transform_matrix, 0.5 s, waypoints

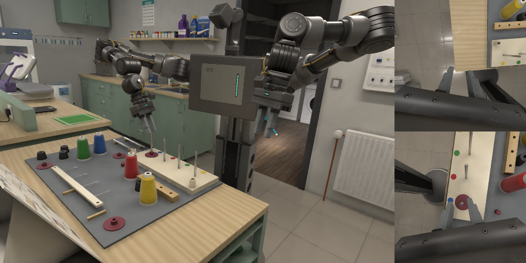R 378 -202 146, -6 42 -91, 99 15 1, 31. L 472 310 266, 18 -10 -98, -48 -88 0, 30. Base. Camera 1160 506 476, -82 -49 -30, -53 85 4
right matrix: -0.135 0.989 -0.055 0.378 0.897 0.145 0.417 -0.202 0.421 0.007 -0.907 0.146; gripper: 0.031
left matrix: 0.860 -0.475 0.184 0.472 -0.465 -0.880 -0.098 0.310 0.209 -0.001 -0.978 0.266; gripper: 0.030
base: 0.000 0.000 0.000

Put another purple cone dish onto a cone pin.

right matrix: 0.210 0.973 0.100 0.395 0.881 -0.233 0.412 -0.238 0.424 0.002 -0.906 0.159; gripper: 0.043
left matrix: 0.861 -0.475 0.184 0.472 -0.465 -0.880 -0.098 0.310 0.209 -0.001 -0.978 0.266
